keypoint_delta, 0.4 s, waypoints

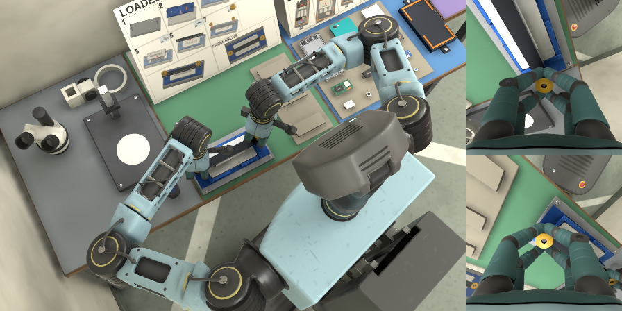R 79 1282 516, 0 100 0, -41 0 -91, 0, tips 19 -6 131, 19 5 130, -19 6 131, -19 -5 130. L -82 1283 427, 0 100 0, 6 0 -100, 0, tips 19 5 130, 19 -6 131, -19 -2 130, -19 5 130. Base. Camera 2151, 1 94 34, 100 -1 0

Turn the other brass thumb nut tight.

R501500500511499482487499518t499511495i500484492m500484492r500514492 L501499500480499510518499490t500492496i500517491m500513492r500487493 B500500500
